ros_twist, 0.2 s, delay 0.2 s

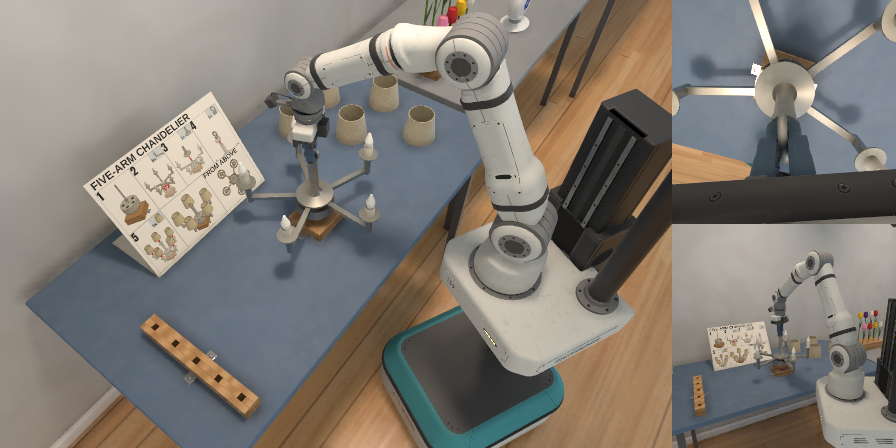R 355 -421 260, 0 0 -100, -64 -77 0, 8. Base. Camera 676 426 1157, -25 -56 -79, -90 43 -2

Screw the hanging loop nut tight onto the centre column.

twist: {linear: {x: 0.000, y: 0.000, z: 0.000}, angular: {x: -0.03, y: -0.01, z: 1.45}}
gripper: {position: 0.048}
cmd_vel: {linear: {x: 0.000, y: 0.000}, angular: {z: 0.00}}
